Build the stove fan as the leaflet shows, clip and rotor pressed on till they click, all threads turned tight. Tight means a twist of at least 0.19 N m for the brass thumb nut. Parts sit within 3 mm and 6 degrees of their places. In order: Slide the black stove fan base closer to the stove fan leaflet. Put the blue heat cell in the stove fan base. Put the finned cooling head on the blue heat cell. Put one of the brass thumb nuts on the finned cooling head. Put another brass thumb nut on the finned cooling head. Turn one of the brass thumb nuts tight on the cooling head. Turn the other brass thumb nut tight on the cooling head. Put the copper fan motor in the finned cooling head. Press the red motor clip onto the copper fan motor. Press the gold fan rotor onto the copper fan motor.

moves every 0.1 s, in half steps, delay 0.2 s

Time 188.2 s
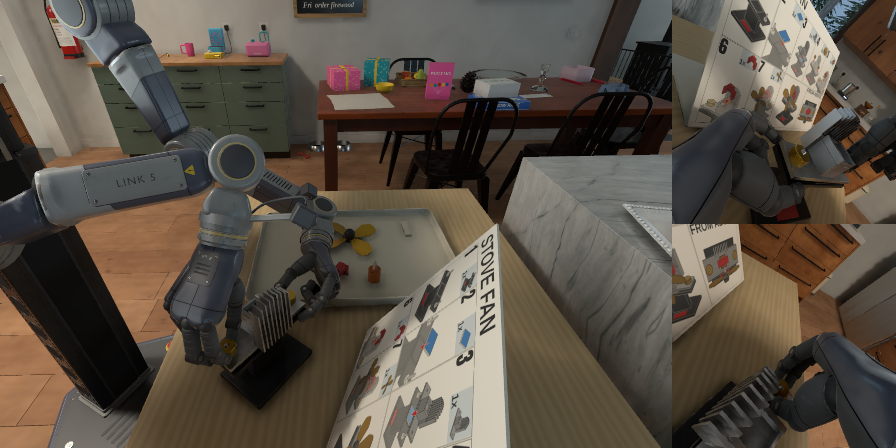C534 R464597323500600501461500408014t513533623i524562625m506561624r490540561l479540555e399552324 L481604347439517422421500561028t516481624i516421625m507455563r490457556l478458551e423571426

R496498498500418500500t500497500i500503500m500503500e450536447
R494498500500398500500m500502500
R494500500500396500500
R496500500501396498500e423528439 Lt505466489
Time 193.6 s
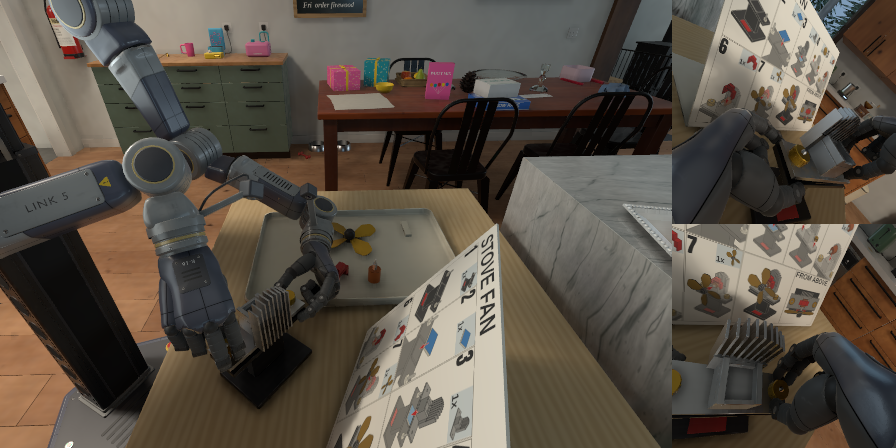C534 R463597323500600501563501422021t513529623i524564624m507566625r490540562l479540556e376563306 L481604347439517422421500562028t517481624i516421625m507455563r490457556l478458551e423571426

R498498499501458498500i499503501
R499500502501508498500
R498500504500562500500t502514495i499494498m499495497r499500500l501500500e541496525
R499500502500596500500t503526489i498486496m499489495r500500497l501500497
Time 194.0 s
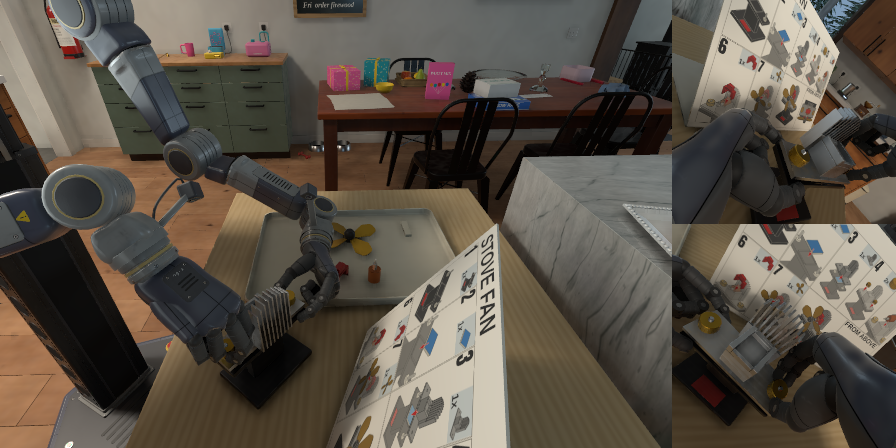C534 R463596323500600500592500460019t514530624i524564625m507563625r491540565l479539559e369563301 L481604347439517422421500562028t516481624i516421625m507455563r490457556l478458551e423571426

R502498501500606500500t504531485i498483494m499485493
R502496501500606500500t505532485i498483494m499485493r500500497e588472555
R500496500500606500500t506532485m499485493r500500497l500500498
R500496500500608500500t507531485l500500498
